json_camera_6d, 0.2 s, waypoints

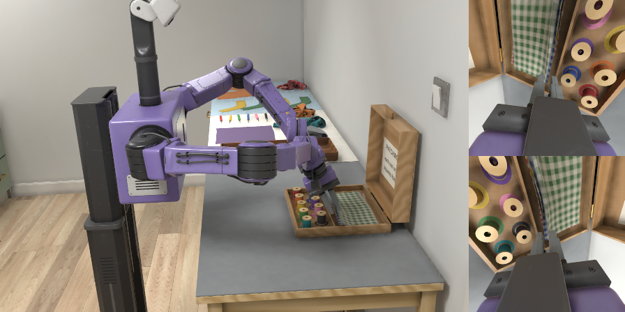R 300 155 1568, 46 83 31, 89 -44 -14, 14. L 296 91 1747, 46 83 31, -89 44 13, 14. Base. Camera 762, -5 -94 -34
{"right": {"position": [0.300, 0.155, 1.568], "rotation": [-0.021, -0.339, 0.940, 0.886, -0.441, -0.140], "gripper": 0.014}, "left": {"position": [0.296, 0.091, 1.747], "rotation": [0.025, 0.337, -0.941, -0.888, 0.439, 0.134], "gripper": 0.014}, "base": [0.000, 0.000, 0.000]}

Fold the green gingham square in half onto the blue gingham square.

{"right": {"position": [0.295, 0.133, 1.560], "rotation": [-0.021, -0.341, 0.940, 0.912, -0.392, -0.122], "gripper": 0.014}, "left": {"position": [0.291, 0.070, 1.740], "rotation": [0.025, 0.339, -0.941, -0.914, 0.389, 0.116], "gripper": 0.014}, "base": [0.000, 0.000, 0.000]}
